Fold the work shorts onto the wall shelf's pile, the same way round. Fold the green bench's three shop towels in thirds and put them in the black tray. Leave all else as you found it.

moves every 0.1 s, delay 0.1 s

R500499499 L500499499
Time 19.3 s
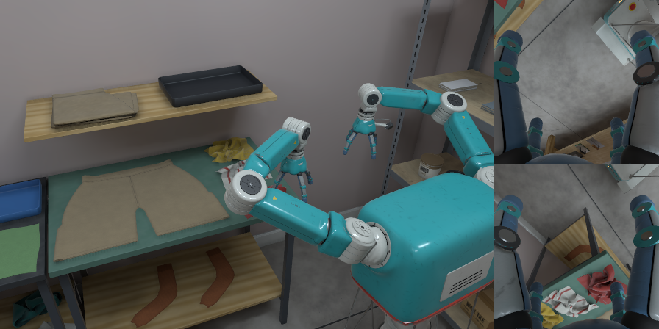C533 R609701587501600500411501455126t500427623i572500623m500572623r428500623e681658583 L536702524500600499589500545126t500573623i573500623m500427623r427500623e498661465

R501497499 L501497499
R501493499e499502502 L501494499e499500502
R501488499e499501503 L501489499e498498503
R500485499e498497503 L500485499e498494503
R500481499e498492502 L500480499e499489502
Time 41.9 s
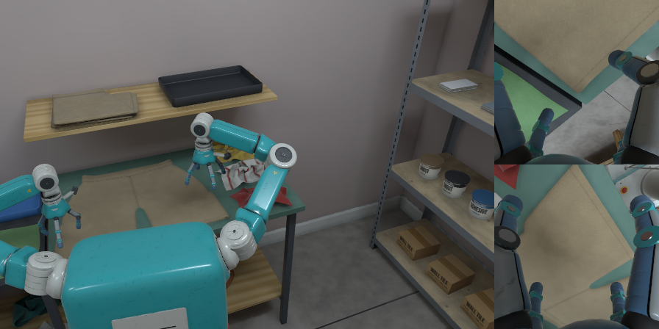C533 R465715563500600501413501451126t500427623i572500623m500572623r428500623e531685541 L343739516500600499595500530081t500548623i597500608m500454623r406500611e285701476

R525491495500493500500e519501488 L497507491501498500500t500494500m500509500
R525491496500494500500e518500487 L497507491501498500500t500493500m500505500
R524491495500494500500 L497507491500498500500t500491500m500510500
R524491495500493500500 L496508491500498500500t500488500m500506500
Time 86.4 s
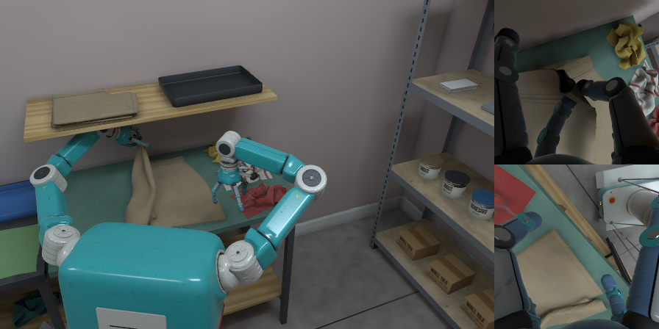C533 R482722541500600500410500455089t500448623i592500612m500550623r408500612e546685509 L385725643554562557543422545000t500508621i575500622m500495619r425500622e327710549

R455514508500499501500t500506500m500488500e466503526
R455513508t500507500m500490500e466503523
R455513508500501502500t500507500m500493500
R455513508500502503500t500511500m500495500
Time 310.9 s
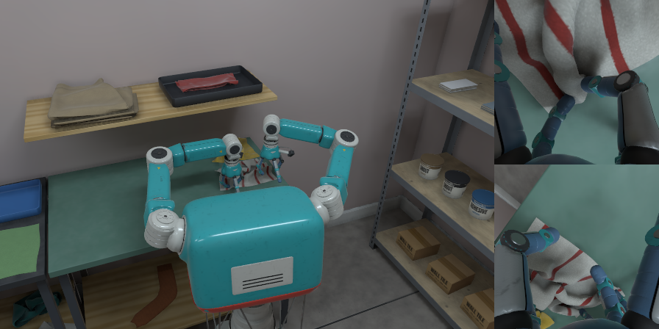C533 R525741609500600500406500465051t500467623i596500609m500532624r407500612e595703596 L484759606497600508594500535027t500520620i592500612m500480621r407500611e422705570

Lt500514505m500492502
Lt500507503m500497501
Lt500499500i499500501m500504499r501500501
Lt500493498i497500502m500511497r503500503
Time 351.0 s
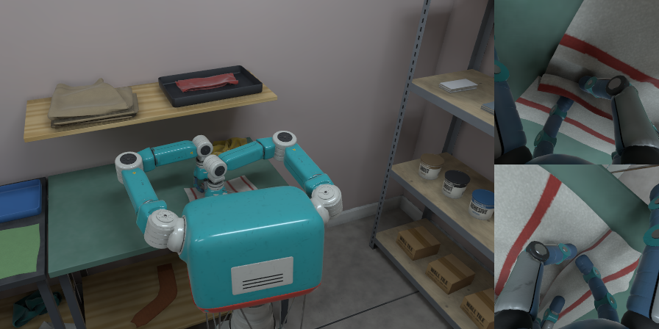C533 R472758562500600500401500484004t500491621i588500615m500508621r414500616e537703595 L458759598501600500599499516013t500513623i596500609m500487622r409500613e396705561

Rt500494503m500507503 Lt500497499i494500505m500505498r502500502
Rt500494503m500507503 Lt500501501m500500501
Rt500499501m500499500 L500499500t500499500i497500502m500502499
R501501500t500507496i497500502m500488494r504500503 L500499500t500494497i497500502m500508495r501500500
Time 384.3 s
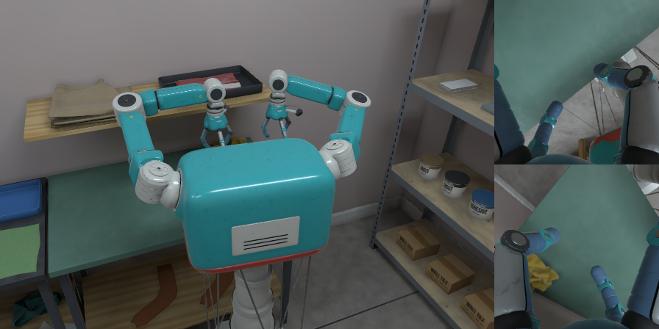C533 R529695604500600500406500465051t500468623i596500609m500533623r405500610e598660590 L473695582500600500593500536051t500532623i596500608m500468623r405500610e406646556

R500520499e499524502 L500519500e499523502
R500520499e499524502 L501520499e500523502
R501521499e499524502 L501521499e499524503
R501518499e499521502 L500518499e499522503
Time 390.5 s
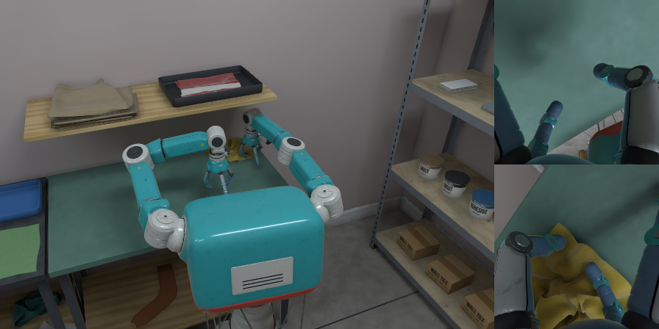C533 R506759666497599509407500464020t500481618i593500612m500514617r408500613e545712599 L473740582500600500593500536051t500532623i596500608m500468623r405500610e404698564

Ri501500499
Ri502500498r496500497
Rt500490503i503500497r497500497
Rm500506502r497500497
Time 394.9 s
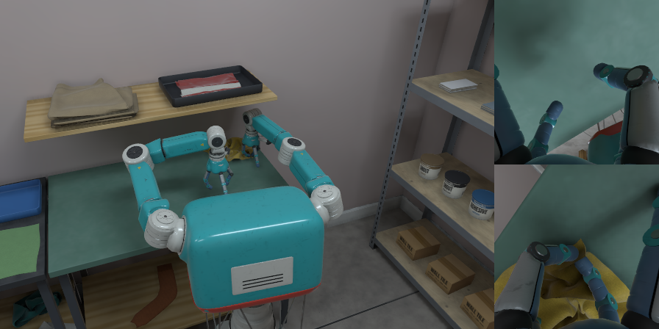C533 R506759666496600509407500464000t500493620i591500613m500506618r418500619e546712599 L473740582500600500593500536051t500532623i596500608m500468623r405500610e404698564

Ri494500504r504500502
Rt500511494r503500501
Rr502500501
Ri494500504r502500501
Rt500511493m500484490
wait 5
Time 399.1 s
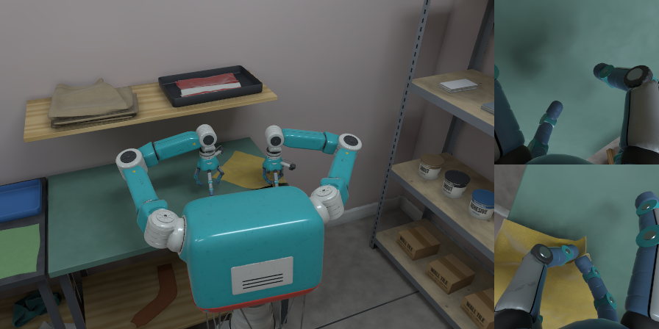C533 R527747598500600500401500484000t500493622i576500621m500507621r424500622e599707596 L463743591500600500599500516051t500532623i596500608m500468623r405500610e398702562

hold
hold
hold
hold
hold
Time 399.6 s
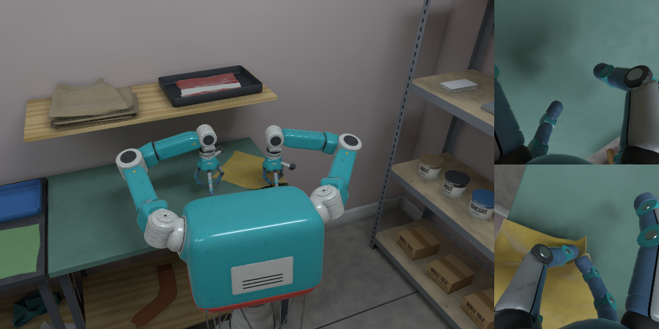C533 R527747598500600500401500484000t500493622i575500622m500507621r424500622e599707596 L463743591500600500599500516051t500532623i596500608m500468623r405500610e398702562

hold
R497499498500501500500 L498498498501498500500
R493499496500503500500 L496499498501497500500
R489499494500504500500 L493499498500495500500
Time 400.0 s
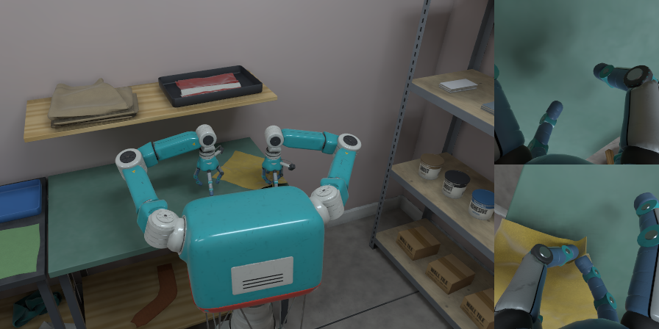C533 R526747597500600500401500485000t500493622i575500622m500507621r424500622e599707596 L462743590500600500598500518051t500532623i596500608m500468623r405500610e398702562

R486500492500505500500 L491499497500493500500t500501500m500499500
R482500490500507500500 L488499497500492500500
R479500489500508500500 L485499497500491500500
R478500488500508501500 L484499496500489500500
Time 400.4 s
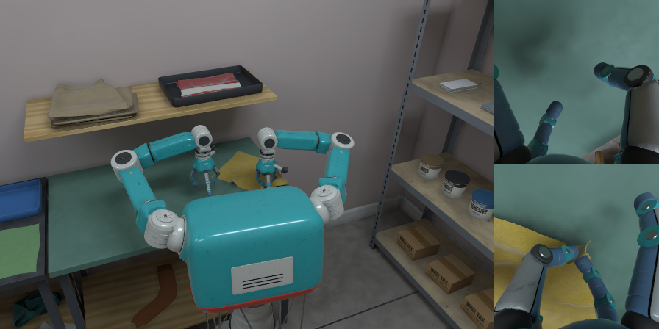C533 R518748593501600500400501495000t500493622i575500622m500507621r424500622e590707599 L457743590500600500595500530053t500533623i596500608m500467623r405500610e393702559

R477500488500508501500 L485499496500489500500
R477500488500508500500 L485499496500489500500
R477500488500508500500 L485499497500489500500
R478500488500508500500 L485499496500490500500
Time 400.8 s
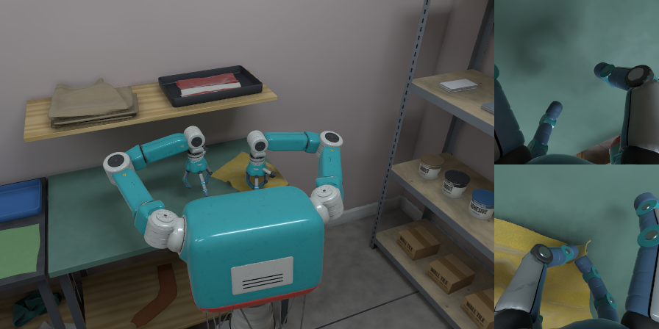C533 R509749589500600500400500506000t500493622i575500622m500507621r424500622e582707601 L451744588500600500590500544053t500533623i596500608m500467623r405500610e389702556

R478501488500508500500e477496502 L485499496500490500500t500501500m500499500
R477501487500508500500 L484499496500490500500
R477502487500508501500 L484499497500490500500
R478502488500508501500 L485498497500489500500
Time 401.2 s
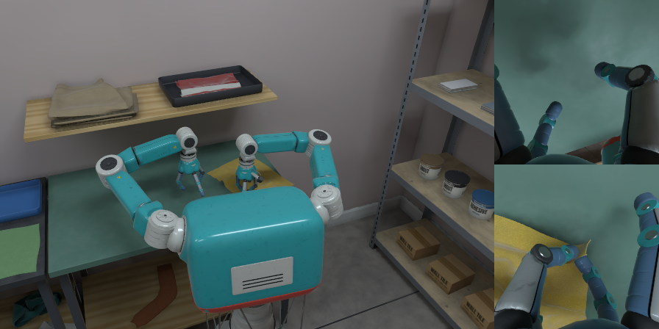C533 R498750583500600500402500520000t500493622i575500622m500507621r424500622e568706602 L443744587500600500581500558055t500534623i596500608m500466623r405500610e382702551

R478502488500508500500 L485499496500489500500
R478502488500507500500 L484499496500490500500
R478502487500507500500 L484499496500490500500
R478502487500507500500 L485499497500489500500
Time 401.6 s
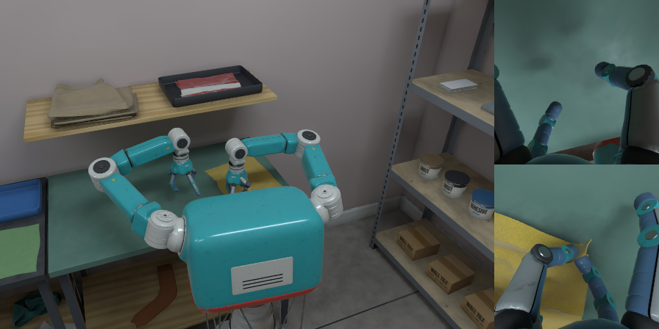C533 R490751579500600500404500529000t500493622i575500622m500507621r424500622e560705601 L437744586500600500572500569055t500534623i596500608m500466623r405500610e379702547

R478502488501507500500 L486499497500489500500m500499500
R481502490501507501500 L487499497500491500500
R485501491500506501500 L490499497500493500500
R489500493500504500500 L493499497500495500500
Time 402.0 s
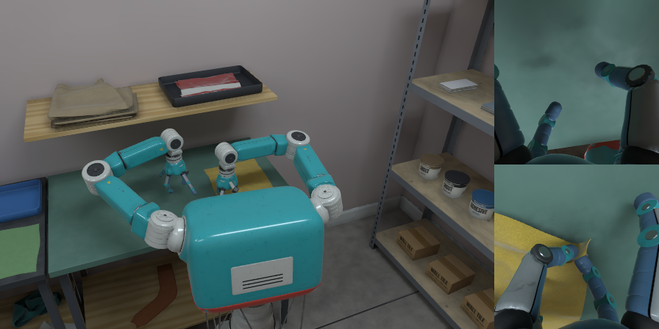C533 R480753574500600500408500540000t500493622i575500622m500507621r424500622e548705599 L431744585500600500560500580055t500534623i596500608m500465623r405500610e374702542

R492500495500502500500 L495499498500496500500
L497498499
hold
hold
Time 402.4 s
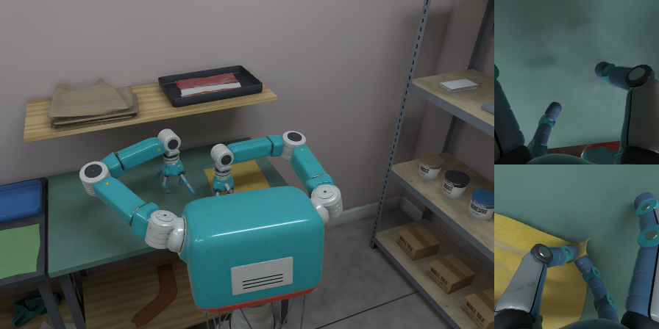C533 R478753573500600500409500542000t500493622i575500622m500507621r424500622e546705599 L429744585500600500557500582056t500534623i596500608m500465623r405500610e373702541

hold
hold
R500501499t500504498m500495498
R500504499i501500500m500496498r499500499
R500504499t500501499i506500497m500499499r494500497
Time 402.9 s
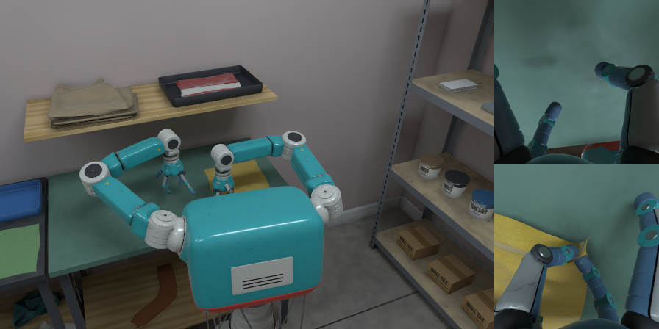C533 R478754573500600500409500542000t500493622i575500622m500507621r424500622e546706599 L429744585500600500557500582056t500534623i596500608m500465623r405500610e373702541

Rt500496500i512500494m500504501r488500493
R500498499t500487501i514500492m500513502r485500491
R500495499t500492501i511500493m500508502r487500491
R500490499t500488501i510500492m500513502r489500492
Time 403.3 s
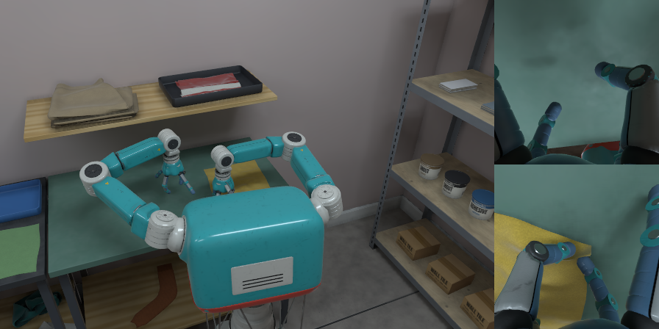C533 R478754573500600500409500542017t500484623i589500615m500514622r411500614e546706599 L429744585500600500557500582056t500534623i596500608m500465623r405500610e373702541

R501487500t500496501i508500494m500505501r493500494
R502489501500499500500t500492500m500509500 L501499499
R504494501500496500500t500497500m500504500 L501499499500499500500
R505495503500494500500t500495500m500506500r497500497 L502499499500498500500
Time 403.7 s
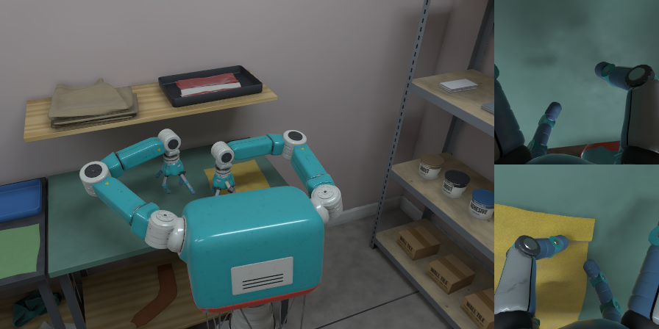C533 R479750573500600500408500539032t500477623i596500609m500522623r406500611e547704599 L429744585500600500557500582056t500534623i596500608m500465623r405500610e373702541

R507493504500492500500r497500497 L503498499500497500500
R509492505500490500500t500496500m500505500 L504498500500497500500
R510491505500489500500t500497500r497500497 L504499500500496500500
R511490507500487500500t500496500m500504500 L506499500500495500500
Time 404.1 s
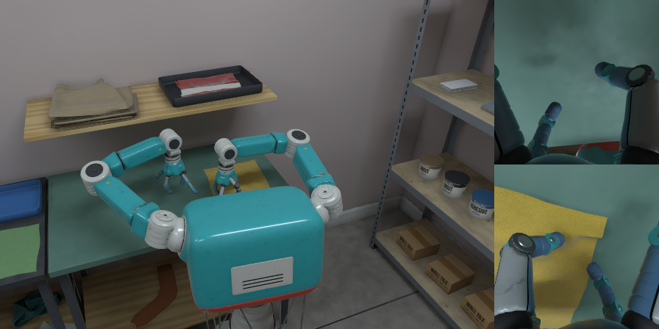C533 R482748576500600500403500526041t500473623i596500608m500527623r407500611e551704600 L431744585500600500552500585056t500534623i596500608m500465623r405500610e374702542

R512491507500485500500m500503500 L508498500500495500500
R513493508500484500500 L510498500500495500500
R512496508501483500500t500499500m500502500 L512499500500495500500
R511498508501483500500t500499500m500501500 L514499501500494500500
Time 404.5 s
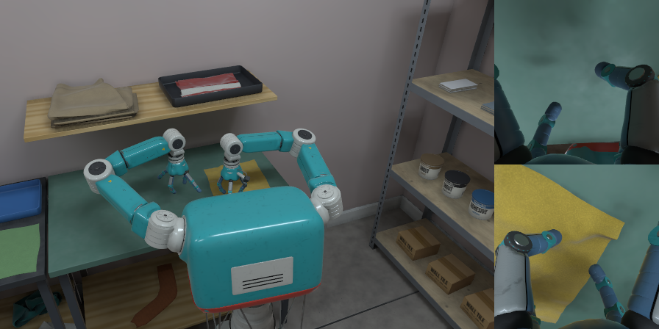C533 R487745579500600500400500506046t500470623i596500608m500530623r407500611e555704600 L434744585500600500547500588056t500534623i596500608m500465623r405500610e376702544

R510499507500483499500m500501500e512501502 L515499502500494500500
R510499507500483499500 L515499502500494500500
R510499507500482500500t500499500m500501500 L516500501500495500500
R511499508500482500500 L516500501500495500500
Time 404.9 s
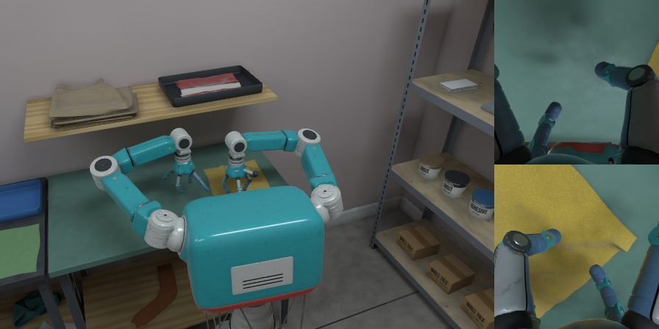C533 R492745583500600500403500476048t500469623i596500608m500531623r407500611e561705601 L441745586500600500538500593056t500534623i596500608m500465623r405500610e381701549

R511499508500483500500 L516499502500494500500
R510499508501483500500 L516499501501494500500
R511499507501482500500t500499500m500501500e512497500 L516499501501494500500
R511499507500483500500e513497500 L516499501500495500500
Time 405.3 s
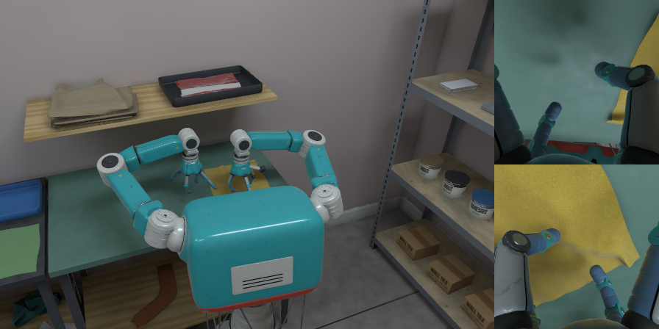C533 R496745587500600501413500451049t500469623i596500608m500531623r407500611e567706602 L448745587500600500529500596056t500534623i596500608m500465623r405500610e386701553

R510498507500483500500e512500500 L515499502500495500500e513496508
R510499508500483500500 L515499502500495500500
R511499508500483500500t500499500m500501500 L516499501500494500500
R511499508500483500500 L516500501500494500500
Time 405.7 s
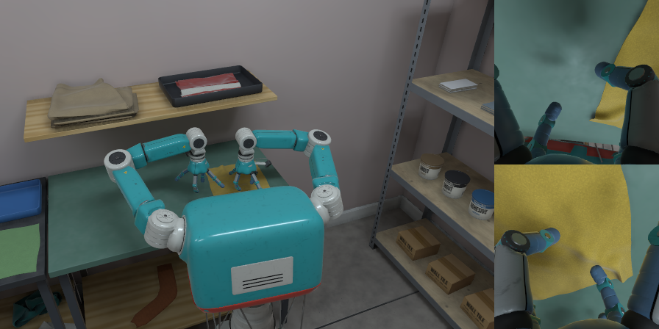C533 R500745590500600500426500433051t500468623i596500608m500532623r407500611e570706602 L454745588500600500523500597056t500534623i596500608m500465623r405500610e390699556

R510498508500482500500e512497499 L516499502500494500500
R510499507500482500500e512497499 L516499501500494500500
R511499507501483500500m500501500e513500499 L516499501500495500500
R511499508501483500500 L516499502500495500500
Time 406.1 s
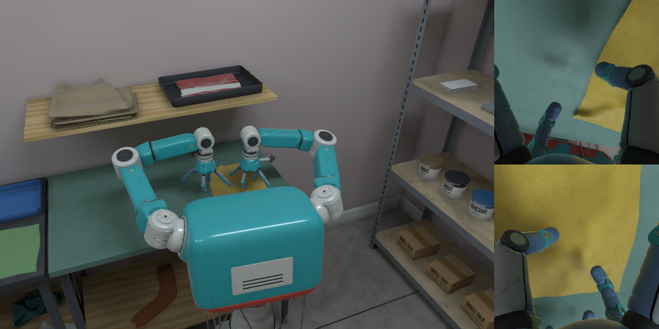C533 R505746593500600500447500415052t500467623i596500608m500533623r407500611e576706601 L461745589500600500514500599056t500534623i596500608m500465623r405500610e395699560

R510498507500482500500t500499500 L516498502501494500500
R510499507500483500500 L515500501500494500500
R510499508500483500500m500501500 L515500501500495499500
R510499507500483500500e511497498 L515499501500495499500
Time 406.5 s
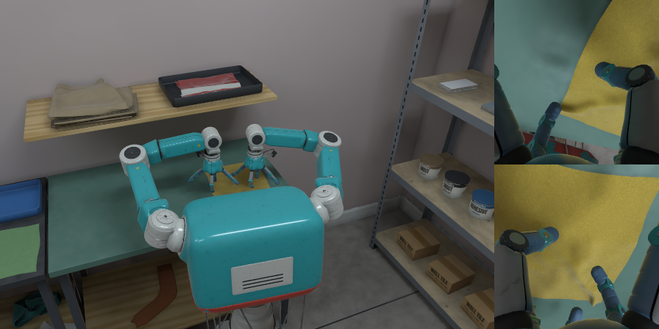C533 R510746598500600500474500404054t500466623i596500608m500533623r407500611e581707601 L469746590500600500505500600056t500534623i596500608m500465623r405500610e403699563

R510498506500484500500e513489496 L515499501500495500500
R509498506501486500500 L513499501500495500500
R507498505501488500500t500499500 L511498501501496500500
R506501504500490500500 L509500500500497500500
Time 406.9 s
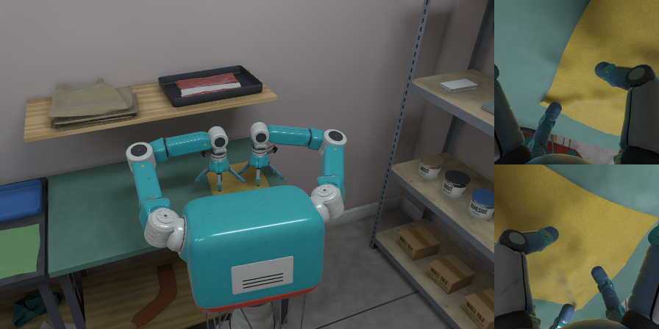C533 R514745600500600501495501400055t500466623i596500608m500534623r407500611e586705600 L474746591500600500497500600056t500534623i596500608m500465623r405500610e408698565

R505499504500492500500 L508499500500498500500
R504498502500494500500 L506499499500498500500
R503498501500495500500 L504498500500498500500
hold
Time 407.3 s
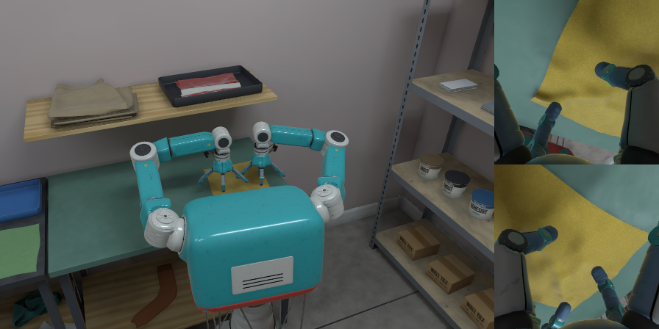C533 R515746602500600500506500400055t500465623i596500608m500534623r407500611e587706599 L477746591500600500494500600056t500534623i596500608m500465623r405500610e410697566

hold
hold
R500507500 L501508499
R500516501 L501517499
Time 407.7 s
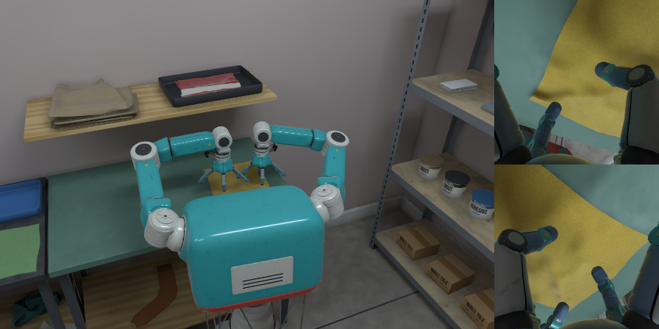C533 R516746602500600500506500400055t500465623i596500608m500534623r407500611e587706599 L477746591500600500494500600056t500534623i596500608m500465623r405500610e410697566

R499520501 L501521499
R499519501 L501519499
R500518501 L501519498
R500517501 L501518499
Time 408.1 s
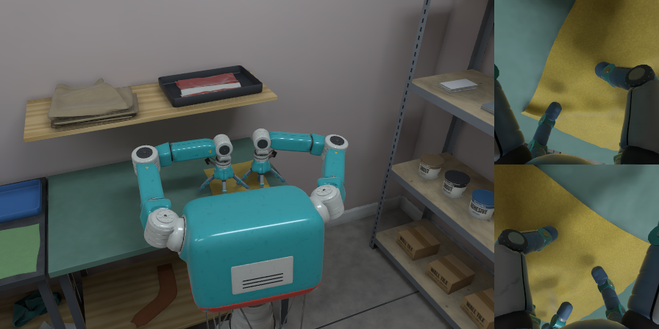C533 R515755603500600500506500400055t500465623i596500608m500534623r407500611e588710600 L478755591500600500494500600056t500534623i596500608m500465623r405500610e410702567

R500510500 L500511499
R500503499
hold
Rm500501501
Rr497500497
Rt500507498i498500501m500491498r498500498 Lt500494499i500500501m500508499r500500499
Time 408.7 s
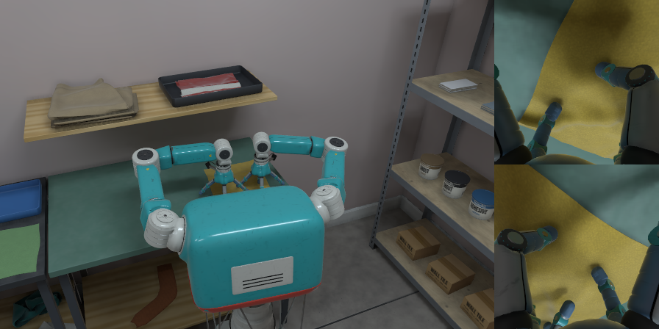C533 R515758603500600500506500400055t500465623i596500608m500534623r407500611e588713600 L478759591500600500494500600055t500534623i596500608m500466623r405500610e410705567

Rt500514496i496500504m500482495r501500501 Lt500488497i498500502m500516496r502500502
Rt500518494i495500504m500475491r503500503 Lt500484495i495500504m500522493r505500504
Rt500512497i495500504m500483495r505500504 Lt500489497i495500504m500515496r506500505
Rt500504500i495500504m500494499r505500504 Lt500495499i495500504m500505499r506500504
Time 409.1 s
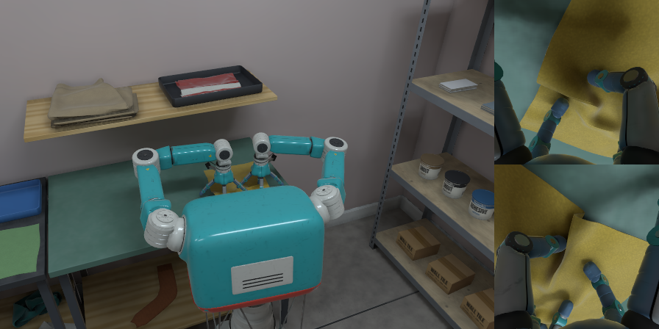C533 R515759603500600500506500400018t500481618i592500612m500513616r409500613e588713600 L478760591500600500494500600023t500520619i593500611m500484618r409500613e410705567

Rt500484506i505500496m500519507r496500496 Lt500500502i495500504m500498503r505500504
Rt500482506i506500495m500519507r493500494 Lt500502502i496500503m500496503r503500502
Rt500481506 Lt500506502i501500499m500492503r497500497
Rt500485503m500509502r493500494 Lt500509503i506500495m500488503r494500495
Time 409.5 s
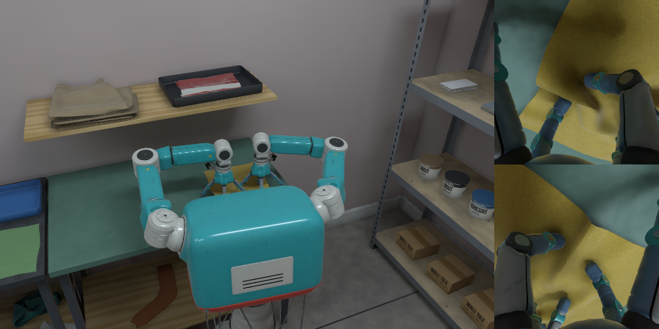C533 R515758603500600501506501400039t500472622i595500610m500525622r409500613e588713600 L478759591500600500494500600025t500520621i589500614m500482620r414500617e410705567

Rm500507502r497500497 Lt500510502i507500495m500488502r492500494
Rt500489502m500507501r497500497 Lt500510502m500488502r492500494
Rt500491502r499500499 Lt500508502i503500498m500490502
Rt500492502m500508502 Lt500507501m500492502
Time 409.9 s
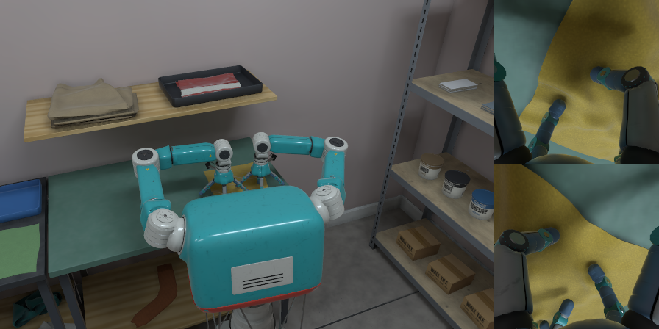C533 R515758603500600501506501400048t500467623i596500608m500528622r405500609e588713600 L478759591500600500494500600044t500529622i596500609m500472622r405500610e410705567

Lt500505501m500493502r499500499
Rt500501500m500499500 Lt500498500m500502500
Rt500509498i497500503m500488497r503500503 L500501500t500488497i498500502m500513496r502500501
Rt500516495i495500504m500479492r505500504 Lt500482494i495500504m500522492r504500503
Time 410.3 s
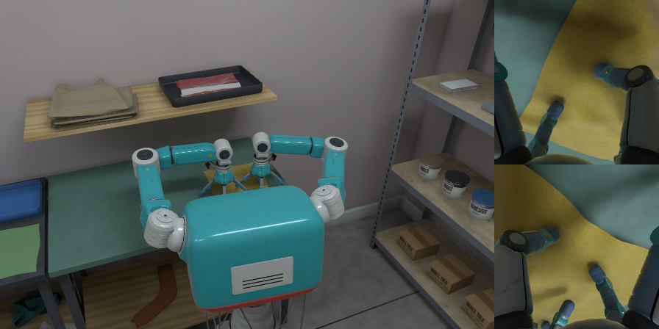C533 R515758603500600501506501400048t500468623i596500608m500529622r404500609e588713600 L478759591500600500494500600048t500532623i596500609m500470622r405500610e410705567

Rt500518493i495500504m500477490r505500504 Lt500483493i493500505m500523490r506500505
Rt500512496i495500504m500484494r505500504 Lt500490497i494500505m500513495r505500504
Rt500489505i504500497m500516507r496500496 Lt500512505i504500496m500485507r497500498
Rt500488506m500519509r495500496 Lt500513506m500482509
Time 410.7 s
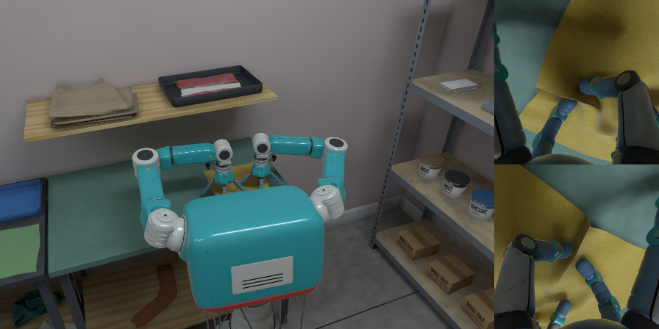C533 R515759603500600500506500400009t500485617i591500613m500507614r409500613e588713600 L478760591500600500494500600009t500514617i590500613m500491614r412500615e410705567

Lr496500497
Rt500492504m500509503 Lt500506502r497500497
Rt500493502m500508502 Lm500495501r497500497
Rt500478503m500492500 Lt500530502i503500497m500506499r496500496
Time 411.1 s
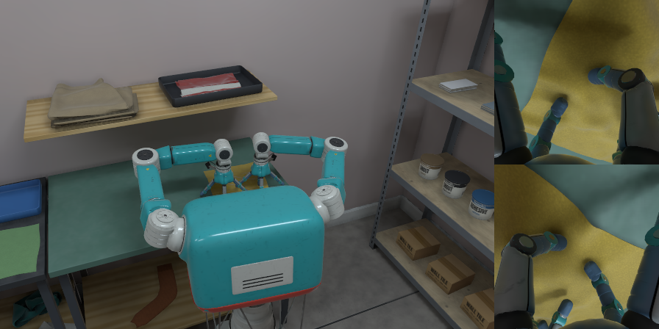C533 R515758603500600500506500400031t500478622i596500609m500522622r404500608e588713600 L478759591500600500494500600036t500525622i592500612m500476622r409500613e410705567

Rt500492500i497500502m500469493r503500503 Lt500505499i501500500m500532492r498500498
Rt500496499i495500504m500471493r505500504 L500501500t500499497i497500502m500535489r501500501
Rt500503500i501500499m500498500r500500499 Lt500484495i496500503m500533486r503500502
Rt500506502m500522504r498500498 Lt500496501i504500496m500488505r497500497
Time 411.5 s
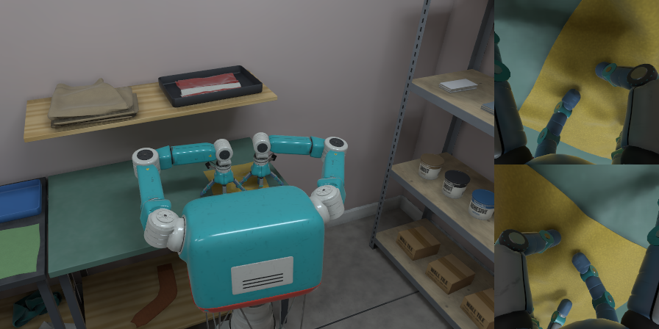C533 R515758603500600501506501400015t500471621i593500611m500499618r407500612e588713600 L478759591500600500494500600010t500529621i590500614m500506614r411500615e410705567

Rt500506503m500523505 Lt500493503i506500495m500469509
Rt500509502m500516503 Lt500495503m500469510r492500494
Rt500507501 Lt500494502
Rm500505501 Lm500493501
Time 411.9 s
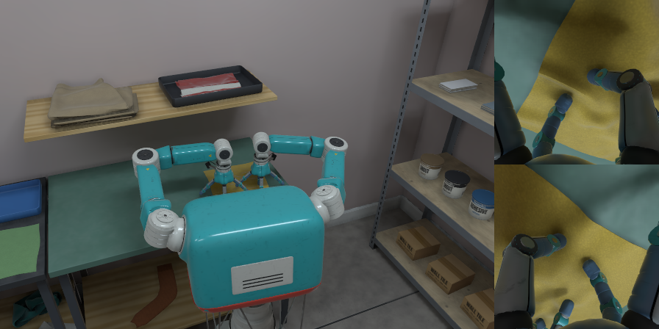C533 R515758603500600501506501400029t500478623i596500609m500520623r404500608e588713600 L478759591500600500494500600028t500523623i595500609m500482623r406500611e410704567

Rm500504501 Lm500496501
Rm500504501
Rt500498501m500504501
Rt500497501 Lt500501500
Rm500504501 Lm500497501
Rt500498500m500501501 Lt500499500m500500501
Rt500498501 Lt500499500
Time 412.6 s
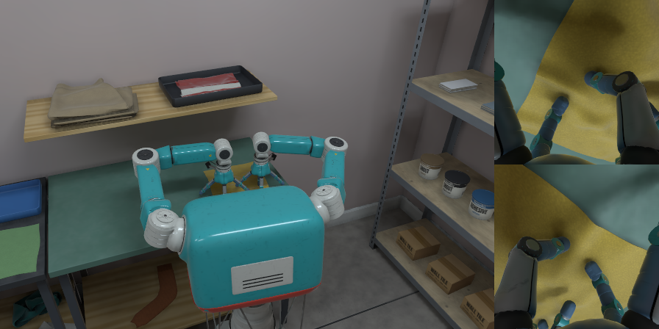C533 R515758603500600501506501400028t500481623i596500609m500522623r404500608e588713600 L478759591500600500494500600029t500520623i596500609m500479623r404500609e410704567

Rt500501500 Lt500497499m500503499
Rt500507497i498500502m500491497r502500502 Lt500490496i497500502m500513495r503500502
Rt500514494i495500504m500482492r505500504 Lt500485492i495500504m500521489r505500504
Rt500516492m500477488 Lt500486493i495500504m500519490r505500504
Ri495500504m500483491r505500504 Lt500493497i495500504m500510495r505500504
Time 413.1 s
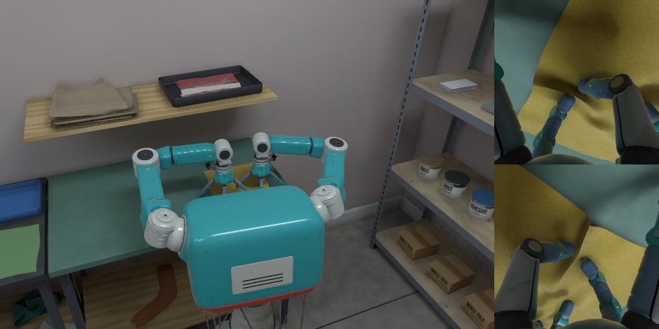C533 R515759603500600500506500400008t500490619i593500611m500512619r406500611e588713600 L478759591500600500494500600003t500509618i593500611m500492617r407500611e410705567

R500498499t500504499i495500504m500494498r505500504 Lt500512506i504500497m500486508r496500497
Rt500501501i495500504m500498501r505500504 Lt500510506m500489507
Ri494500504r506500504 Lt500503502i503500498m500497503r497500498
Rt500504499i494500504m500496499r506500504 Lt500503502i502500498m500496502r498500498
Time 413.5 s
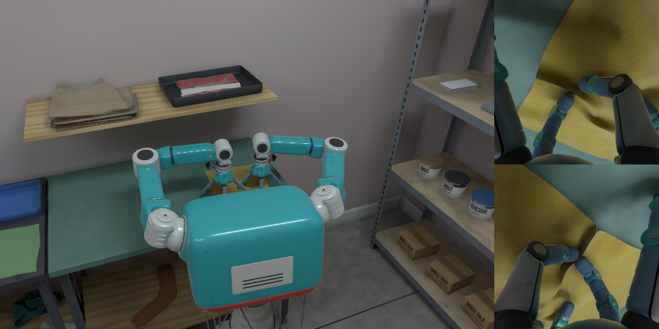C533 R515758603500600500506500400000t500493619i587500616m500506617r413500615e588713600 L478759591500600500494500600015t500514622i595500609m500486622r405500609e410705567

Rt500504500m500498500r506500504 Lt500495499m500506498
Ri495500503r506500503 Lt500491496i498500502m500513493r502500502
Rt500504499m500497500r505500503 Lt500486493i496500504m500520488r504500504
Rt500505498i498500501m500494498 Lt500488493i494500505m500517489r506500505
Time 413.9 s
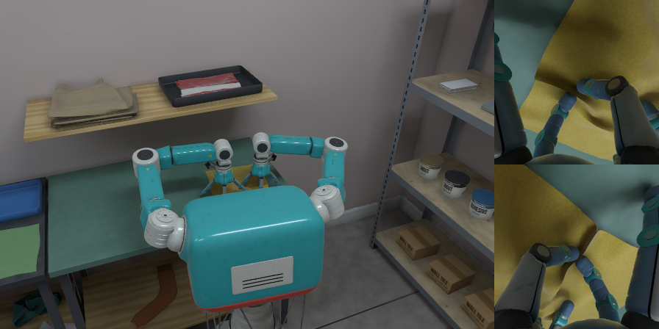C533 R515758603500600500506500400000t500494620i582500619m500508619r419500619e588713600 L478759591500600500494500600001t500508620i593500611m500494618r407500611e410705567

Rt500510494i499500500m500487492r503500502 L500498499i494500505m500513492r506500505
Rt500511493i499500500m500485491r502500501 Li495500504r505500504
Rt500512492i498500501m500484490 Li496500503r504500503
Ri496500502 Lm500514491
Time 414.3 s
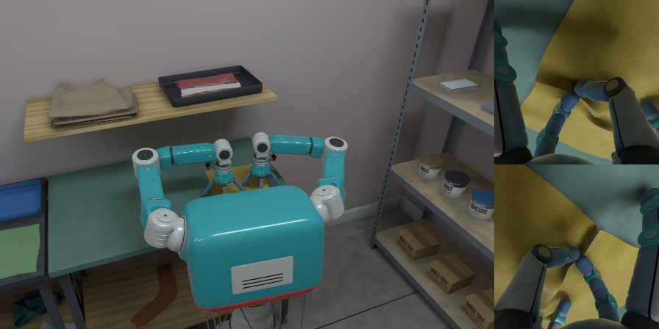C533 R515758603500600500506500400000t500495621i580500620m500507619r422500621e588713600 L478759591500600500494500600000t500507619i587500616m500495618r413500616e410705567

Rr501500500 Lt500490494
hold
Ri498500501r502500500
Rr502500501
Li499500500
hold
